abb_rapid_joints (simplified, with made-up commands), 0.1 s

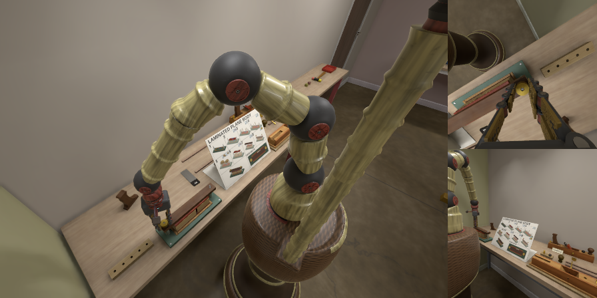R joints -35 12 39 96 0 32 76, 447 292 121, 0 0 -100, 65 76 0, 29. Torso joints 348. Base. Camera 50 516 914, 36 -63 -69, -86 -51 2
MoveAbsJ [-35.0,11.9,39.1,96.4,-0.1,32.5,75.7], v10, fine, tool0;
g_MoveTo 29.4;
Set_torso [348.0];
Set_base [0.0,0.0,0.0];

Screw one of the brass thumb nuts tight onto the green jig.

MoveAbsJ [-34.9,11.9,39.1,96.4,0.1,32.5,100.5], v10, fine, tool0;
g_MoveTo 21.1;
Set_base [0.1,0.0,0.0];
